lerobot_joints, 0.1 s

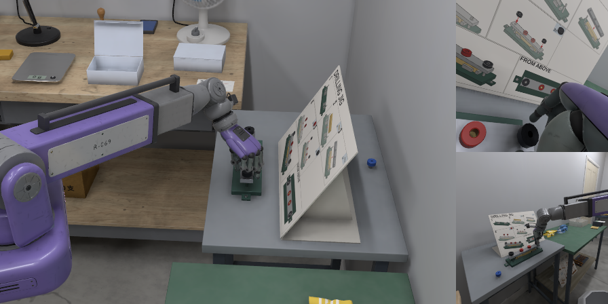R joints -33 81 104 -37 -79 90, 614 244 905, -1 0 -100, 64 -77 -1, 23, tips 15 18 122, 15 77 123, 6 35 84, -8 30 75, -18 32 66. Torso joints 696. Base. Camera 189 -968 1844, 24 79 -57, 96 -29 1
{"j1.pos": -33.5, "j2.pos": 81.3, "j3.pos": 104.3, "j4.pos": -37.1, "j5.pos": -79.4, "j6.pos": 90.1, "grip.pos": 24, "thumb_x.pos": 15.0, "thumb_y.pos": 18.4, "thumb_z.pos": 121.7, "index_x.pos": 15.3, "index_y.pos": 77.1, "index_z.pos": 122.5, "middle_x.pos": 6.2, "middle_y.pos": 35.1, "middle_z.pos": 84.0, "ring_x.pos": -8.0, "ring_y.pos": 30.3, "ring_z.pos": 74.5, "little_x.pos": -18.0, "little_y.pos": 31.7, "little_z.pos": 66.4, "t1.pos": 696.2, "forward.pos": 0.0, "left.pos": 0.0, "turn_left.pos": 0.0}

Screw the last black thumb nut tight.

{"j1.pos": -30.5, "j2.pos": 80.4, "j3.pos": 54.0, "j4.pos": -32.6, "j5.pos": -59.7, "j6.pos": 63.0, "grip.pos": 25, "thumb_x.pos": 15.0, "thumb_y.pos": 18.0, "thumb_z.pos": 121.6, "index_x.pos": 15.2, "index_y.pos": 76.1, "index_z.pos": 122.5, "middle_x.pos": 5.9, "middle_y.pos": 36.1, "middle_z.pos": 86.3, "ring_x.pos": -9.0, "ring_y.pos": 31.2, "ring_z.pos": 76.7, "little_x.pos": -18.0, "little_y.pos": 32.7, "little_z.pos": 68.4, "t1.pos": 696.2, "forward.pos": 0.0, "left.pos": -0.1, "turn_left.pos": 0.0}
